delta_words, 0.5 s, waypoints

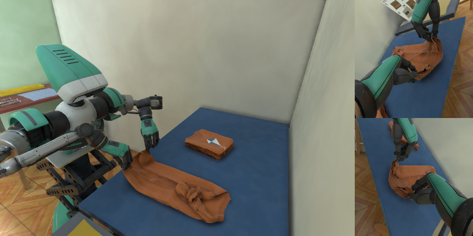R -225 501 624, 8 100 1, 98 -8 20, 0, tips 16 41 125, 22 56 125, 4 53 126, -12 48 121, -27 50 110. L -143 501 758, 4 100 -6, -32 7 94, 0, tips 15 -55 122, 20 -62 126, 5 -38 120, -12 -47 121, -28 -50 109. Base. Camera 585, 0 41 91, 100 -1 0

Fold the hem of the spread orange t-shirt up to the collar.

R right 7 up 12 near 5 cw 1 tipright 1t506547469i497475487m500486492r500501501l500500500 L right 8 up 11 near 5 tipnear 1t507464475i499529487m501502498r500500500 B500500500
